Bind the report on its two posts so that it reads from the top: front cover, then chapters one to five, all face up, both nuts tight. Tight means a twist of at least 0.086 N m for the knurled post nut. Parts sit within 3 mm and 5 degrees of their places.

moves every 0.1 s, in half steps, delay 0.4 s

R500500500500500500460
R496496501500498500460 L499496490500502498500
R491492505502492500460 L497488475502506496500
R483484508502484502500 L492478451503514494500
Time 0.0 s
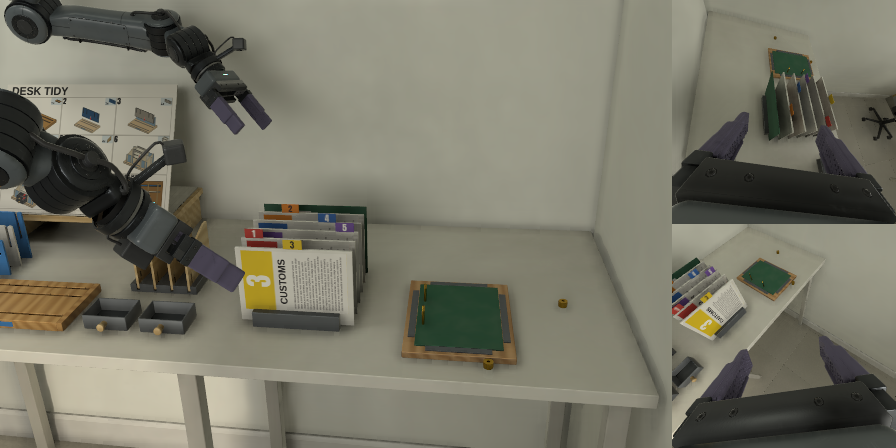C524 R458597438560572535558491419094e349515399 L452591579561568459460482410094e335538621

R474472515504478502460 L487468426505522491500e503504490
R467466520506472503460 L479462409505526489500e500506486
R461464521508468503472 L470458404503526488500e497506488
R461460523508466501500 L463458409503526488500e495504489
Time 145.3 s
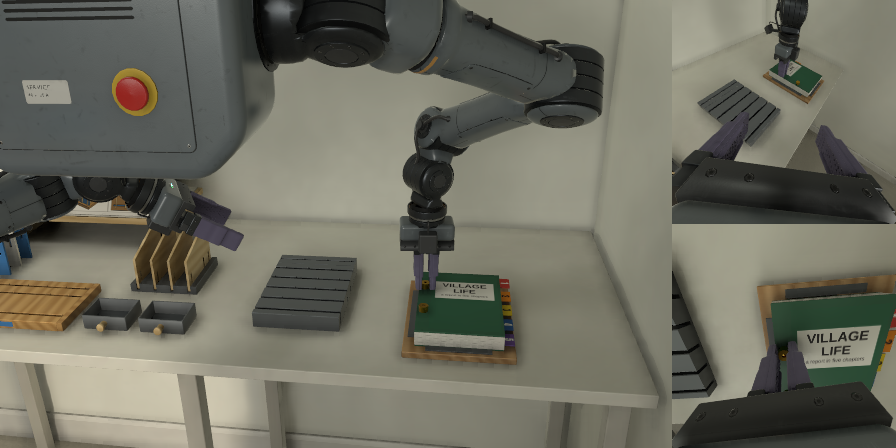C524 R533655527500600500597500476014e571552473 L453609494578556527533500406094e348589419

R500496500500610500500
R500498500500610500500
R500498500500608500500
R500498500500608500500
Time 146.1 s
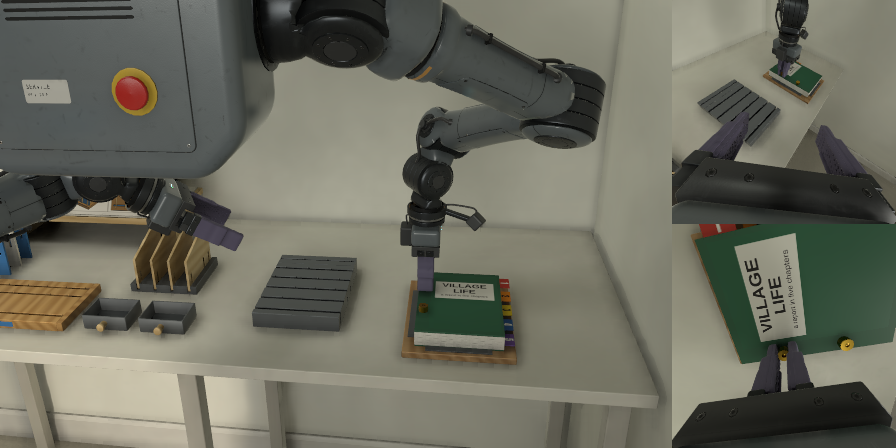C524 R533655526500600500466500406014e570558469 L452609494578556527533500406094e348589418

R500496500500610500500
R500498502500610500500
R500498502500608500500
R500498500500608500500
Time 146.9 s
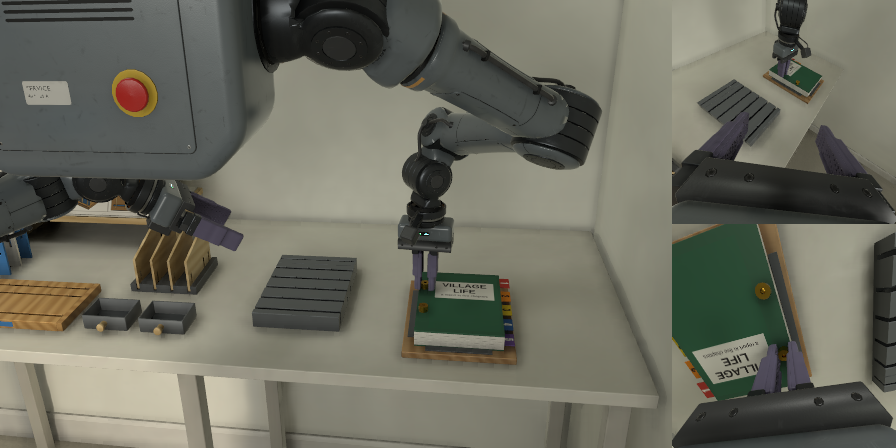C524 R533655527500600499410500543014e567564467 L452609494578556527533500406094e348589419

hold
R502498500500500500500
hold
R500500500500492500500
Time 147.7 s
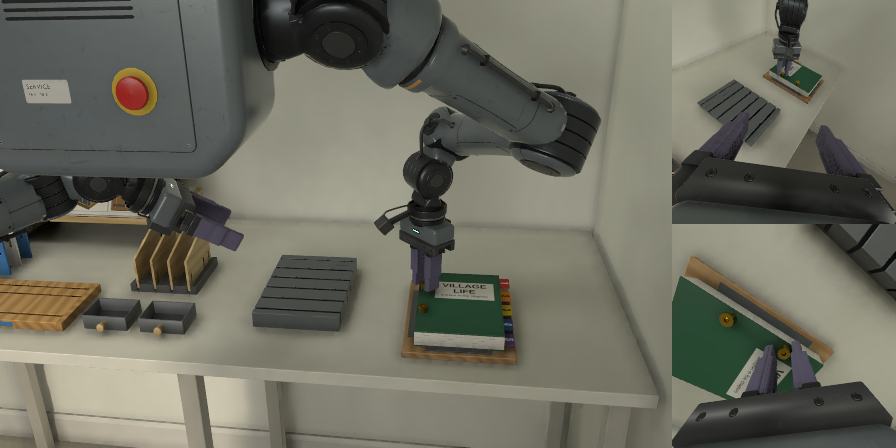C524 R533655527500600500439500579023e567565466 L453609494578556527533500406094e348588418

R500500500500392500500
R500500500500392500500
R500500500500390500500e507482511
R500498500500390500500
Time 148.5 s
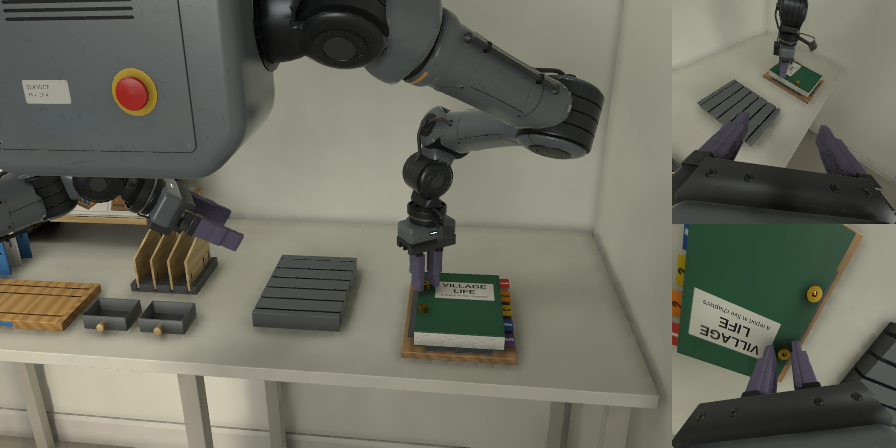C524 R533655527500600500421500439023e569559469 L453609494578556527533500406094e348589418

R500500500500390500500
R500500500500392500500
R500500500500392500500e505482509
R500500500500390500500
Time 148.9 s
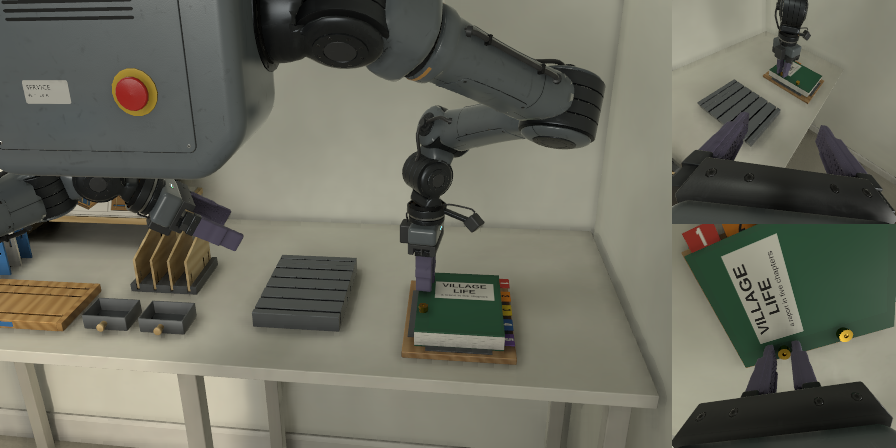C524 R533655527500600500493500400023e570557470 L453609494578556527533500406094e348589418

R500500500500392500500
R500500500500392500500
R500500500500392500500
R500500500500390500500
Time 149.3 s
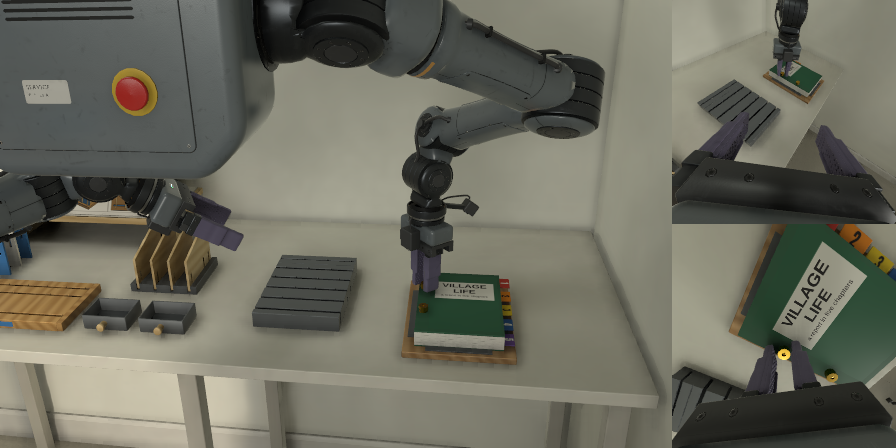C524 R533655527500600500569500428023e571553472 L453609494578556527533500406094e348589418

R500500500500390502500
R500500500500392502500e503482510
R502498500500392500500
R500498500500390500500
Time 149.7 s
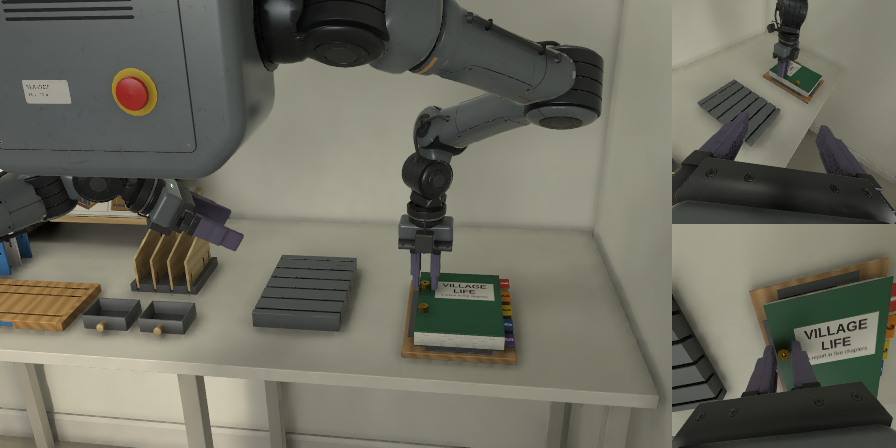C524 R533655527500600500600500503023e571551474 L453609494578556527533500406094e348589418

R498500500500390500500
R500500500500400500486
R500500500500440500500
R500500500500480500500
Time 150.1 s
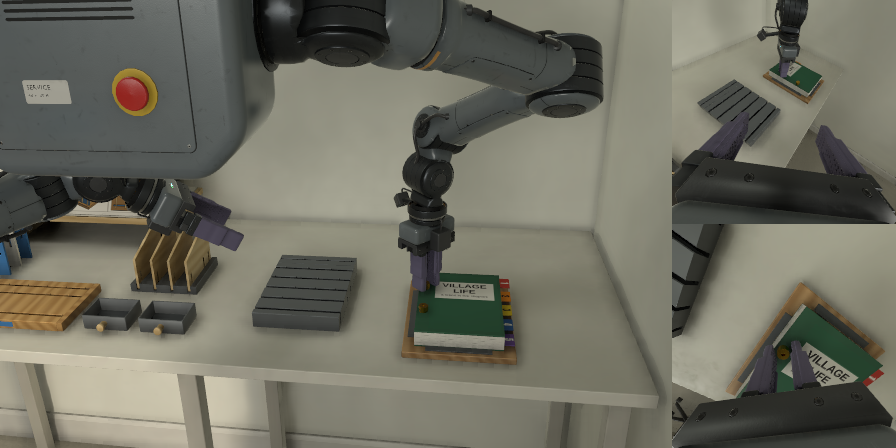C524 R533655527500600500565500576023e571548476 L453609494578556527533500406094e348589418

hold
hold
hold
hold
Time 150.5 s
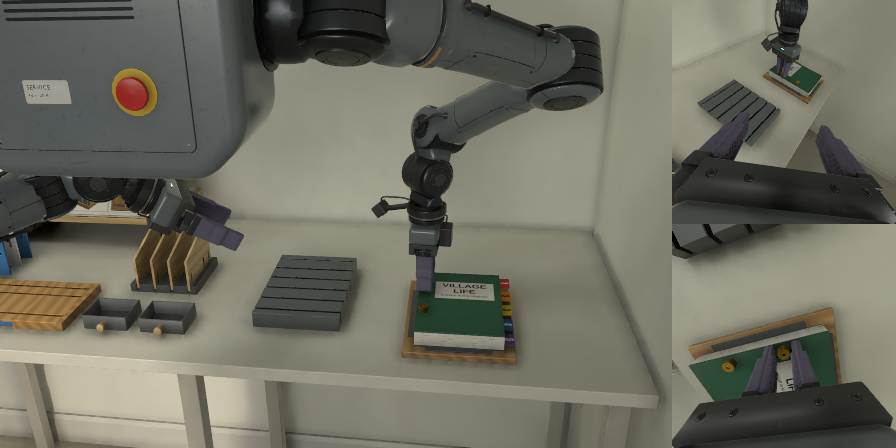C524 R533655527500600500522500598015e571546477 L453609494578556527533500406094e348589418

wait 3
R500502500
hold
hold
R500502500500546500500
R500502500500594500500
R500502500500608500500
R500502500500610500500
R500502500500610500500e501508492
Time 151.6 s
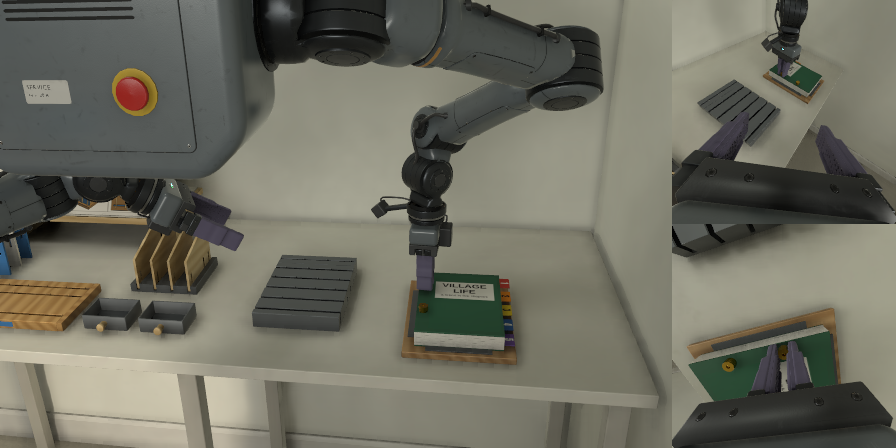C524 R533655527500600500527500596014e571547477 L453609494578556527533500406094e348589419

R500502500500610500500
R500502500500610500500
R500502500500610500500
R500502500500610500500
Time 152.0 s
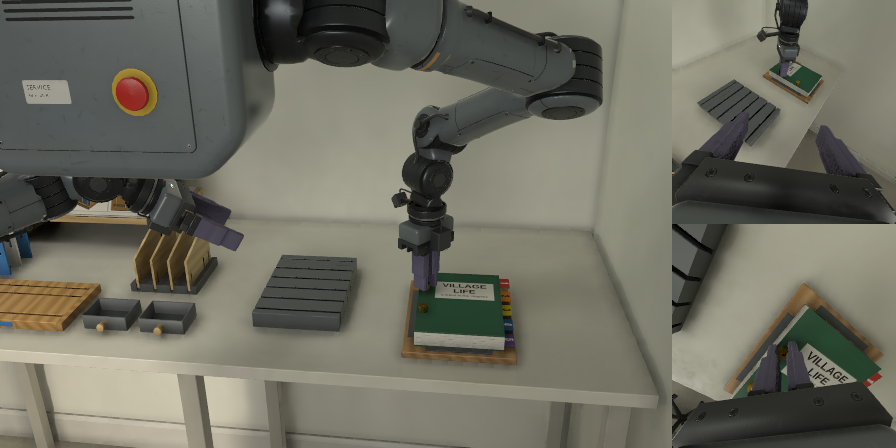C524 R533655527500600500589500546014e571549475 L453609494578556527533500406094e348589419

R502502500500610500500
R502502500500608500500
R502502500500608498500
R502502500500608498500e497510496
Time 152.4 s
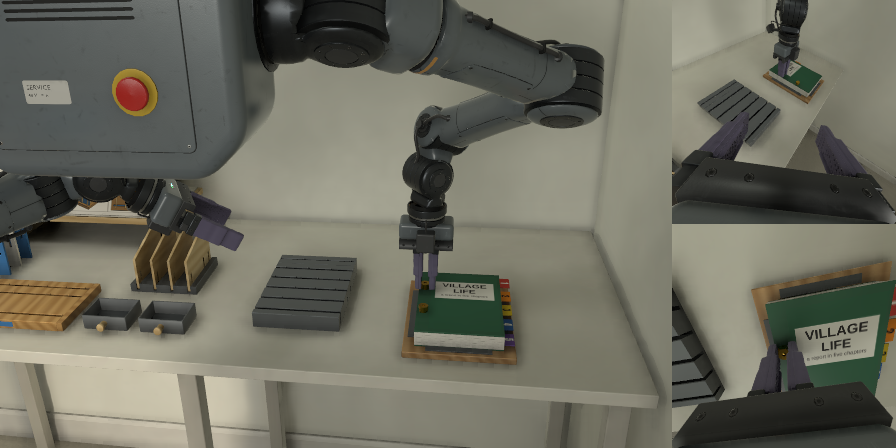C524 R533655527500600500594500465014e571553473 L453609494578556527533500406094e348589419

R502502500500610500500
R502502500500610500500
R502502500500608500500
R502502500500608500500
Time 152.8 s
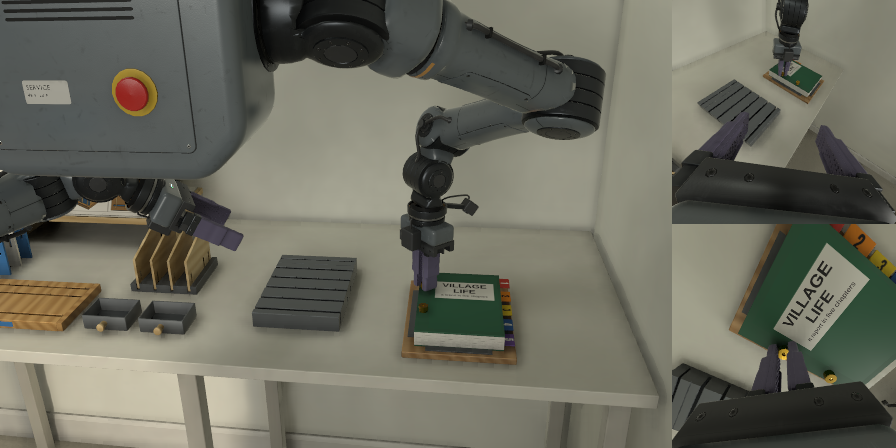C524 R533655527500600500537500407014e570555471 L452609494578556527533500406094e348589419

R502502500500610500500
R502502500500610500500
R502502500500608500500e496510498
R500502500500608500500
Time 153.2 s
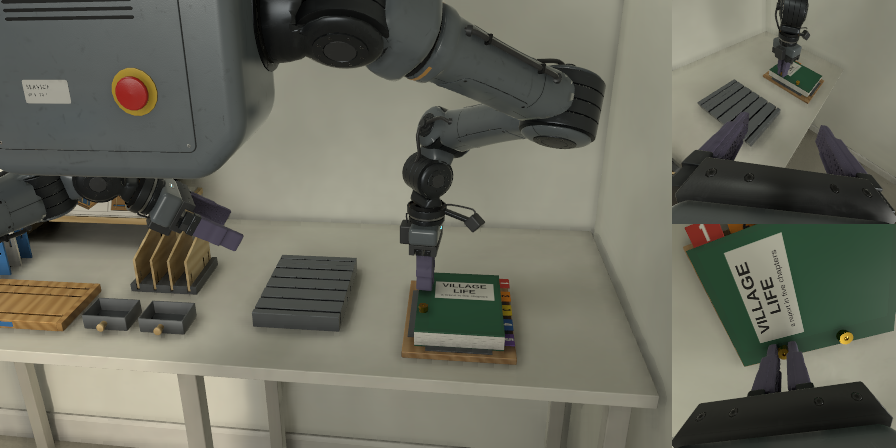C524 R533655527500600500457500410014e569558469 L452609494578556527533500406094e348589418

R500500500500610500500
R500500500500608500500
R500500500500608500500
R500500500500610500500
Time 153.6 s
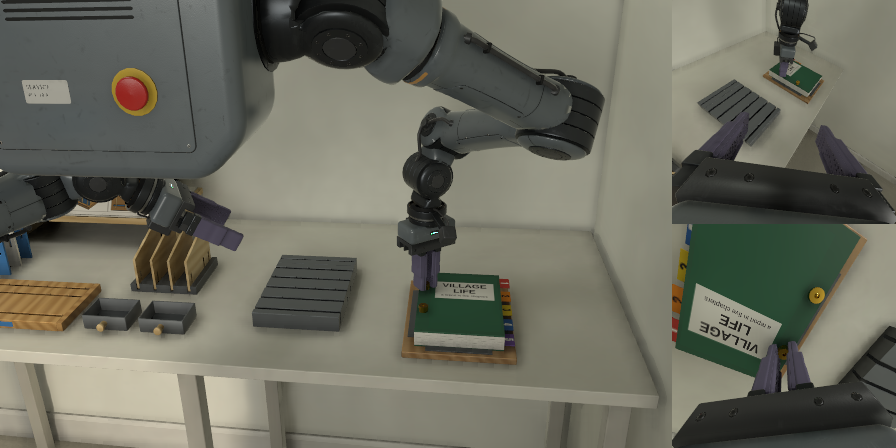C524 R533655527500600500404500472014e569561468 L453609494578556527533500406094e348589419

R500500500500602500514
R500500500500562500509
R500500500500522500500
hold
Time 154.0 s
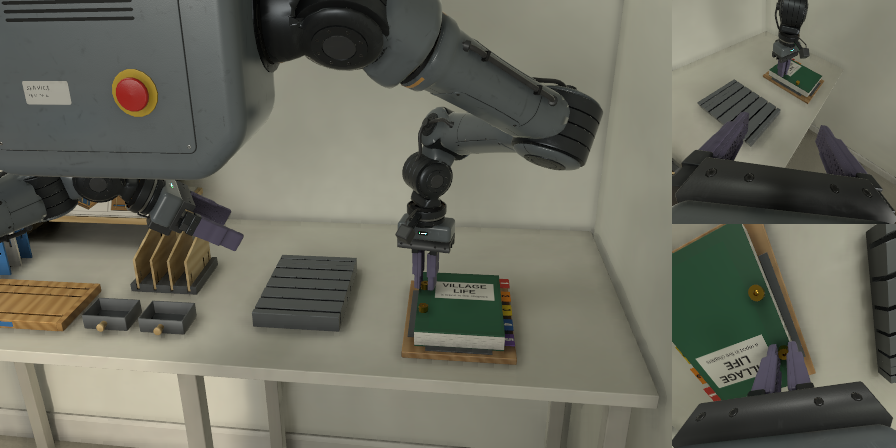C524 R533655527500600500415500552014e567565466 L453609494578556527533500406094e348589419

R500500500500492500500
R500500500500452500500
R500500500500412500500e507482509
R502500500500394500500
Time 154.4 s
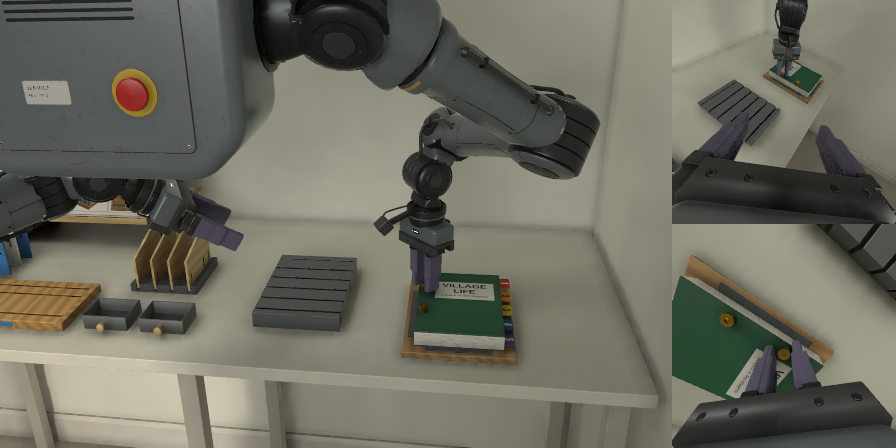C524 R533655527500600500441500581028e567566465 L453609494578556527533500406094e348589419

R502500500500390500500
R500500500500390500500
R498500500500392500500
R500500500500392500500
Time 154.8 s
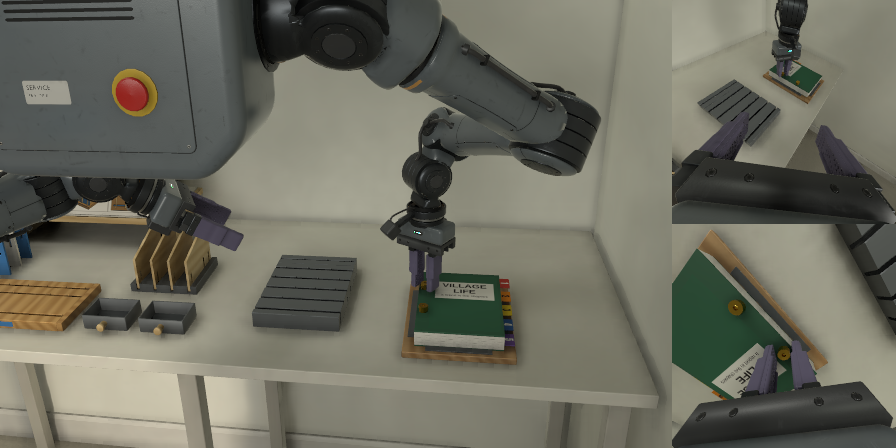C524 R533655527500600500411500547023e568563467 L453609494578556527533500406094e348588418

R500500500500392500500
R500500500500390500500
R500500500500390500500
R500500500500392500500e504482513
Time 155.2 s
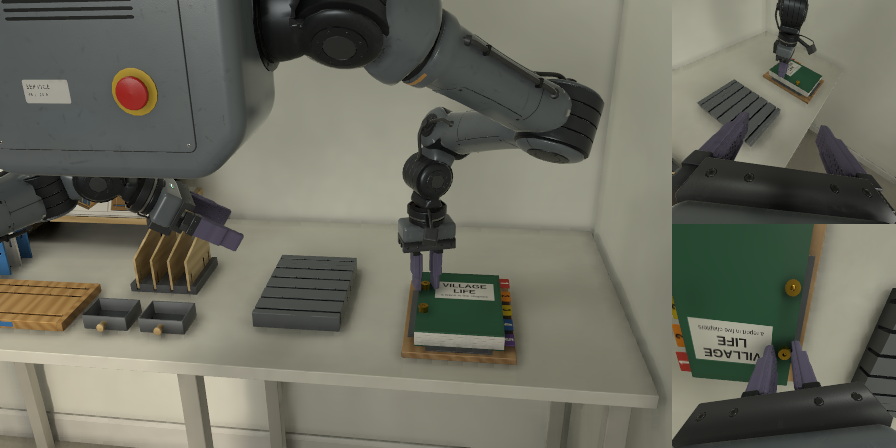C524 R533655527500600500406500466023e569560468 L453609494578556527533500406094e348588418

R500500500500392500500
R500498502500392500500
R500500500500392500500
R500500500500390500500
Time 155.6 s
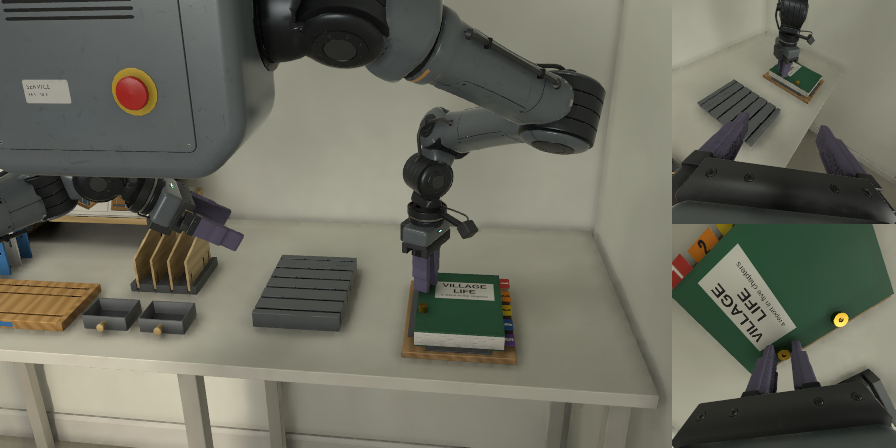C524 R533655527500600500463500407023e570557470 L453609494578556527533500406094e348589418

R500500500500390500500
R500500500500392500500
R500500498500392500500
R500500500500390500500
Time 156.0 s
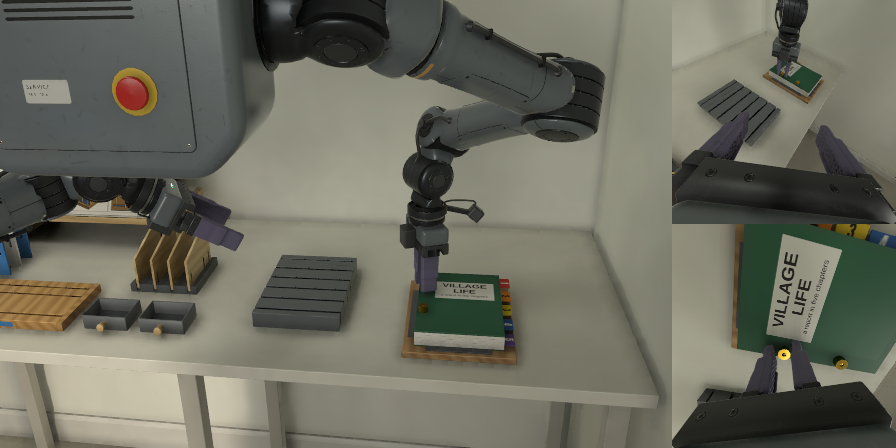C524 R533655527500600500544500410023e570554472 L453609494578556527533500406094e348589418

R500500500500390500500e503482510
R500500500502390500500
R500500500500392500500
R500500498500392500500
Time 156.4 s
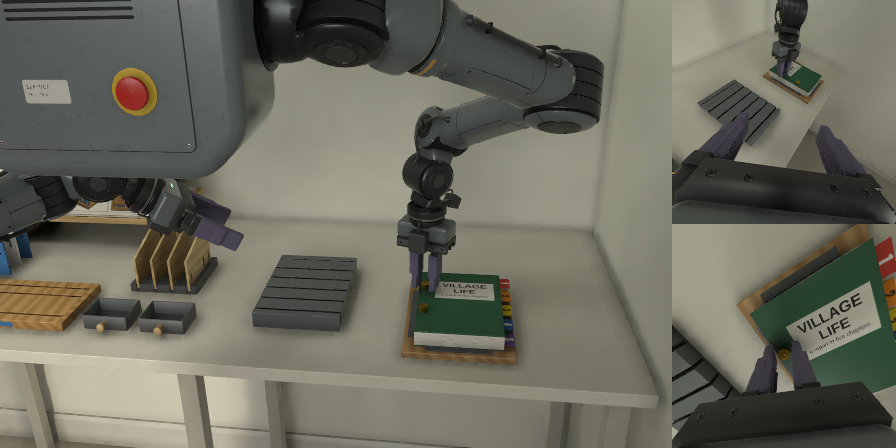C524 R533655527500600500596500472023e571552473 L453609494578556527533500406094e348589418

R500498502500398500487
R500500500500438500500
hold
hold
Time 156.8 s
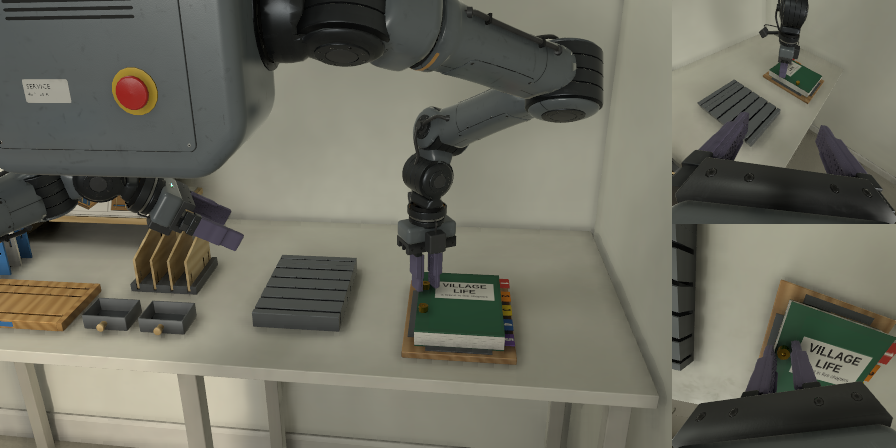C524 R533655527500600500585500553023e571549475 L453609494578556527533500406094e348588418

hold
hold
hold
R502500500500500500495
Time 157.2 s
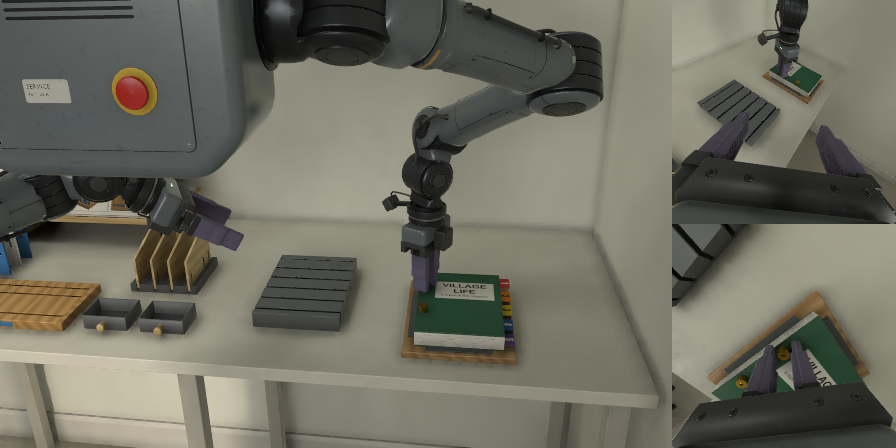C524 R533655527500600500560500580022e571548476 L453609494578556527533500406094e348588418

R502500500500500500504
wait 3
R500500500500542500500
R500500500500584500500
R500500500500598500500
R500500500500600500500e500506496
R500500500500600500500
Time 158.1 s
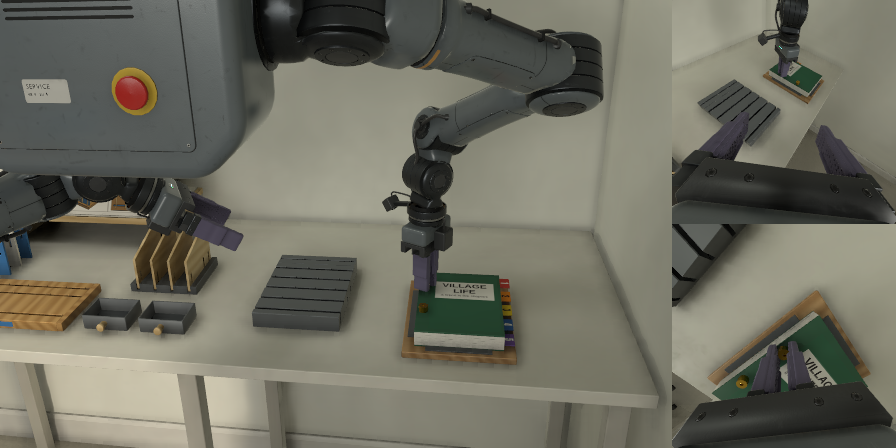C524 R533655527500600500563500577015e571548476 L452609494578556527533500406094e348588418

R500500500500600500500
R500500500500600500500
R500500500500600500500
R500500500500600500500
